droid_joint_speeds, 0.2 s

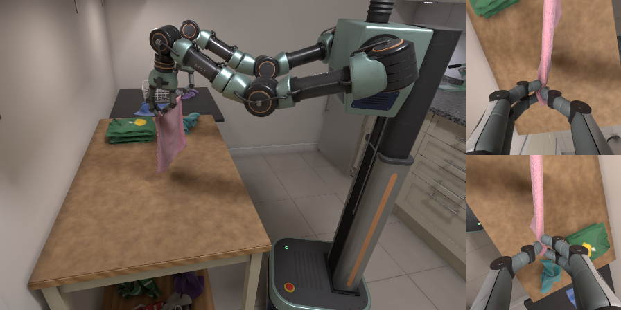R joints 63 -12 55 -1 -107 9, 699 -107 289, 18 10 -98, 98 0 18, 0, tips 0 -10 145, 12 4 147, -12 7 145. L joints 63 -11 56 0 -108 8, 697 116 290, 17 -11 -98, -98 0 -17, 0, tips 0 3 144, 12 -11 145, -12 -11 147. Torso joints 741. Base. Camera 379 944 632, 7 -86 -50, -99 -12 5

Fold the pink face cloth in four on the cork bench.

[0.00, 0.00, 0.00, 0.00, 0.00, 0.00, 1.00, 0.000, 0.000, 0.000, 0.000, 0.000, 0.000, 0.000, 0.000, 0.000, 0.00, 0.00, 0.00, 0.00, 0.00, 0.00, 1.00, 0.000, 0.000, 0.000, 0.000, 0.000, 0.000, 0.000, 0.000, 0.000, 0.000, 0.000, 0.000, 0.00]
